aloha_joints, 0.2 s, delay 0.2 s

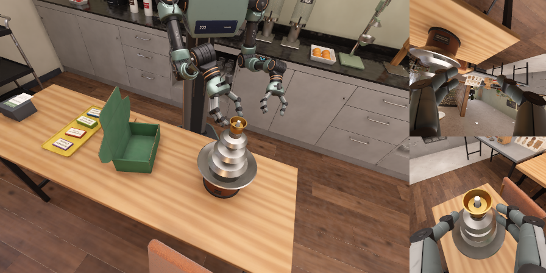R joints 32 -6 100 10 -83 72, 693 -145 371, 73 27 -63, 37 -93 2, 66, tips 0 -42 145, 12 41 147, -12 41 146. L joints -4 4 118 24 -63 -103, 557 173 236, 75 -33 -57, 32 94 -13, 70, tips 0 44 145, 12 -43 147, -12 -43 147. Torso joints 802. Base. Camera 1150 -442 814, -64 28 -72, 32 94 9
[-0.066, 0.065, 2.061, 0.425, -1.094, -1.804, 0.55, 0.000, 0.044, 0.145, 0.012, -0.043, 0.147, -0.012, -0.043, 0.147, 0.552, -0.099, 1.741, 0.180, -1.445, 1.257, 0.53, 0.000, -0.042, 0.145, 0.012, 0.041, 0.147, -0.012, 0.041, 0.146, 0.802, 0.000, 0.000, 0.000]

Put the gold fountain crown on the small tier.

[-0.066, 0.064, 2.061, 0.424, -1.094, -1.805, 0.56, 0.000, 0.044, 0.145, 0.012, -0.043, 0.147, -0.012, -0.043, 0.147, 0.434, -0.039, 1.982, 0.242, -1.539, 1.289, 0.53, 0.000, -0.043, 0.145, 0.012, 0.041, 0.147, -0.012, 0.042, 0.146, 0.802, 0.000, 0.000, 0.000]
